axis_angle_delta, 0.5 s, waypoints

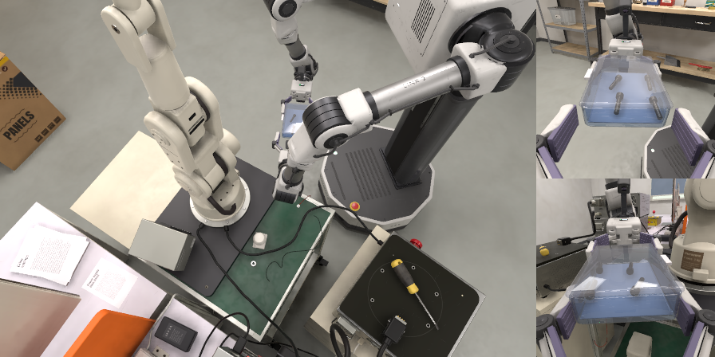R 433 -4 163, 38 92 0, 92 -38 0, 87. L 464 77 171, -37 -91 -18, -93 38 0, 96. Camera 645 680 1174, -5 -43 -90, -97 23 -5

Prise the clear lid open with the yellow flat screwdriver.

right position: 0.0 0.1 0.0; rotation: -0.15 -0.29 0.95 0.4; gripper: 7.0
left position: -1.0 6.7 0.1; rotation: -0.04 -0.46 -0.89 12.8
